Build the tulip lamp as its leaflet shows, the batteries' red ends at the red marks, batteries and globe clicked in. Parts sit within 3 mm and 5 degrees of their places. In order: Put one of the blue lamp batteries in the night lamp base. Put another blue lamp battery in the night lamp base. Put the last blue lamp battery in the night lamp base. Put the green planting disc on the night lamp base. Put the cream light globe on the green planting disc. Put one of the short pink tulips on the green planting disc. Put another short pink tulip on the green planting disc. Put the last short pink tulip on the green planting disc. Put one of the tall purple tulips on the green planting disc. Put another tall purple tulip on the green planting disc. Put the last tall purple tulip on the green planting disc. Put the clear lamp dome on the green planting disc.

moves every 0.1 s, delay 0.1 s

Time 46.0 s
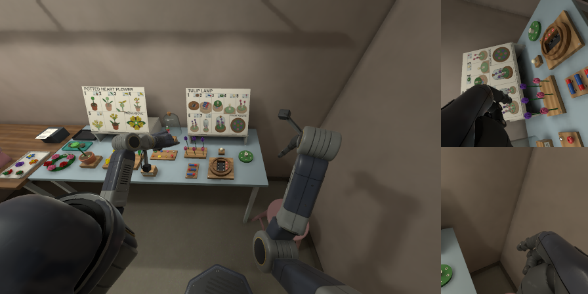C545 R567601346494594533578484561072t515488623i516605624m506544575r490541566l478539560e539619267 L433629380474577558409500459072t515512623i516395624m506456575r490460566l478461560e415623274

R511541500481495481500e530512492
R513544495480496482500e529510490
R515546491480496483500e527510488
R516548487480496484500e525509488
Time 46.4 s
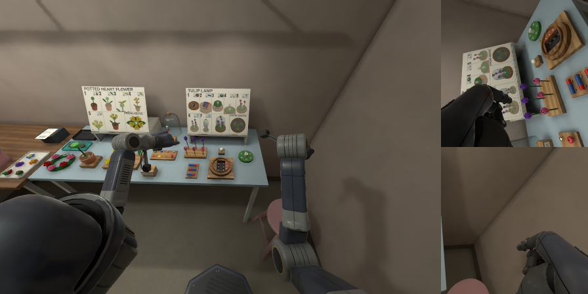C545 R574620343520598503568484571072t515488623i516605624m506544575r490541566l478539560e551624262 L433629380474577558409500459072t515512623i516395624m506456575r490460566l478461560e415623274

R517547484480497485500e522508487
R517544481481498487500e519506488
R515539480483499489500e516505488
R513534480485499490500e513504489
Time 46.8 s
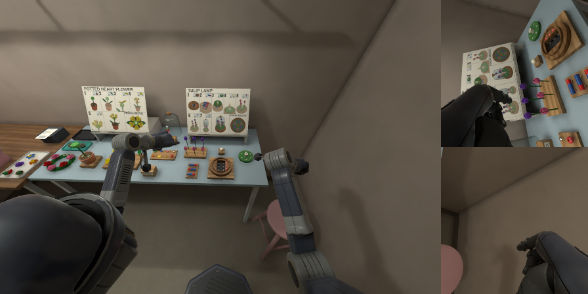C545 R581640335540589476564492577072t515488623i516605624m506544575r490541566l478539560e560627256 L433629380474577558409500459072t515512623i516395624m506456575r490460566l478461560e415623274

R511528482487498492500e510503491
R509522485489499494500e507503493
R507515488493499496500e505502496
R504508492496500498500
